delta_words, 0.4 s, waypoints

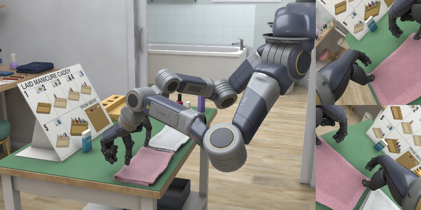R -69 504 1331, 7 100 -5, -99 8 13, 36, tips 15 21 124, 24 72 126, 7 72 125, -10 40 66, -21 39 59. L -121 504 1172, 9 100 0, 86 -8 -50, 36, tips 15 -21 125, 24 -72 125, 6 -72 125, -10 -40 66, -21 -39 60. Base. Camera 556, 0 27 96, 100 1 0

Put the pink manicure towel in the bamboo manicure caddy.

R right 4 down 31 near 1 tipaway 0 open 1t500500500i500500500m500500500r500500500l499500500 L right 3 down 32 near 2 tipaway 0t500500499i500500500m500500500r500500500l500500500
